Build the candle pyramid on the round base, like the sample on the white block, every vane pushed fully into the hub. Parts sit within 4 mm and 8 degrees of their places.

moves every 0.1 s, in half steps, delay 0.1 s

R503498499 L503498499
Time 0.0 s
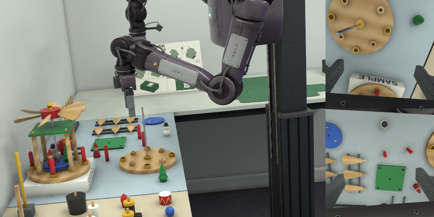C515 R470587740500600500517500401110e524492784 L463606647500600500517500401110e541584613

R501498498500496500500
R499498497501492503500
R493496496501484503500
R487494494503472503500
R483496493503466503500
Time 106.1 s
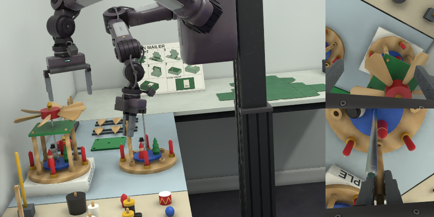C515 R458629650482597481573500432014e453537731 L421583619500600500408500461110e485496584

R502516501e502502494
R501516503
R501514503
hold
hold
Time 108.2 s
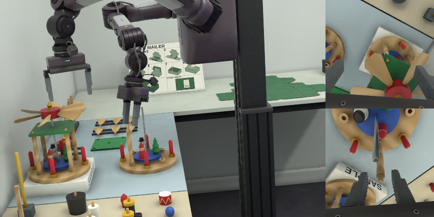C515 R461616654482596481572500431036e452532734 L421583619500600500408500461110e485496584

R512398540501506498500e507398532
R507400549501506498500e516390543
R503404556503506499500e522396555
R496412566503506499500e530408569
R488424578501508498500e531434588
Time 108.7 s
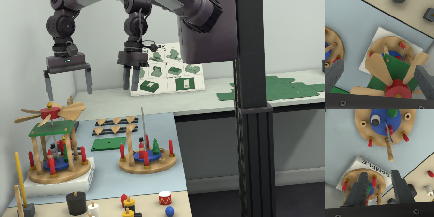C515 R463587669481597483568500426036e456500749 L421583619500600500408500461110e485496584

R478440588501508498500e529462600
R469460597501508498500e538468603
R460480598501508498500e540484603
R456498597501508498500e534510597
R452516596503508499500e529528587
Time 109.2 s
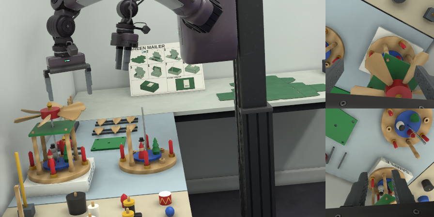C515 R453578695482597484562499421036e466494777 L421583619500600500408500461110e485496584

R449528593503506499500e529534579
R448534590500506500500e530538571
R449538587500506500500e529538562
R449542587502506501500
R449542587502506501500
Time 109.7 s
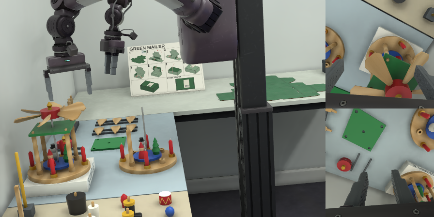C515 R438588720482597486557499418036e475504797 L421583619500600500408500461110e485496584

R449542587502506501500
R448540584502506501500
R448540584500508500500
R449540587500508500500
R449538587501506503500
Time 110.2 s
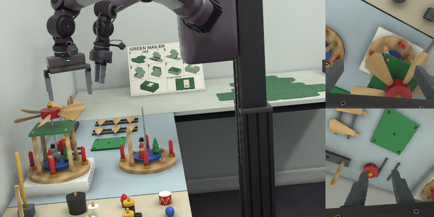C515 R423600744482598488552499414036e483514807 L421583619500600500408500461110e485496583

R447538586501508503500
R445532585499510502500
R445526587499510504500e501510503
R443522587501508504500e493502496
R442518589501506504500
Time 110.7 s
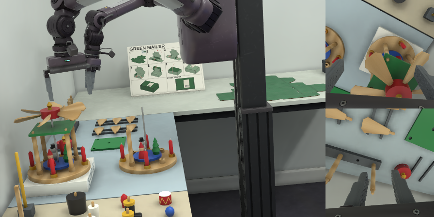C515 R407609769479597489545500410036e485518809 L421583620500600500408500461110e485496583

R444516589
R444514589499502502500
R445514587
R445516587501502503500
R451516581
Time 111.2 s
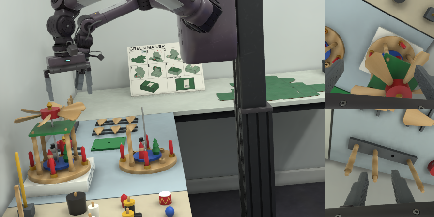C515 R390614794477597489543500410036e478521804 L421583620500600500408500461110e485496583

R460512565499502502500
R473512540
R487518515
R498516499
R501506496
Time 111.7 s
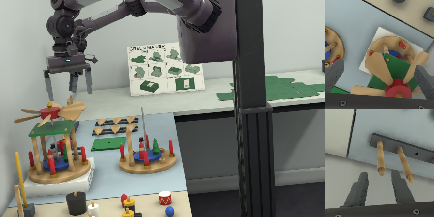C515 R383619804477597488542499409036e471526799 L421583620500600500408500461110e485496583

hold
hold
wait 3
R506496496
hold
hold
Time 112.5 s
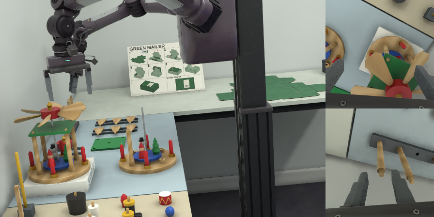C515 R383619803477597489542500409036e471526799 L421583620500600500408500461110e485496583

hold
R499514496
R498530493
R496546492
R492552493
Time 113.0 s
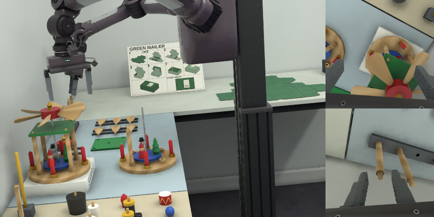C515 R383624802477597489542500409036e469530796 L421583620500600500408500461110e485496583

R492548493
R494538494
R497528495
R499518496
R501506496
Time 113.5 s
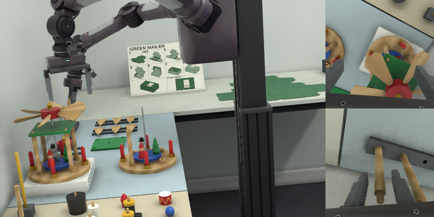C515 R380636801477597489542500409036e465537790 L421583620500600500408500461110e485496583

hold
R504498499
R504498499502500501464
hold
hold
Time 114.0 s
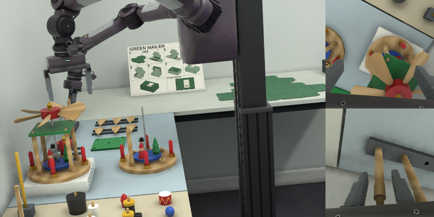C515 R380637801477597489542500409036e465538790 L421583620500600500408500461110e485496583

hold
hold
hold
hold
hold
R504484499
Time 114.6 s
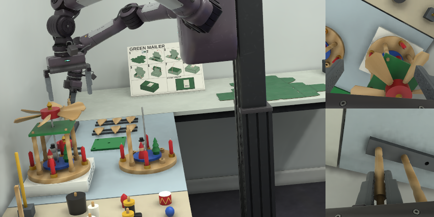C515 R380637801477597489542500409014e465538790 L421583620500600500408500461110e485496583

R505468497
R509448492501496498500
R518434483501492498500
R536432465501490496500
R553440448503488497500
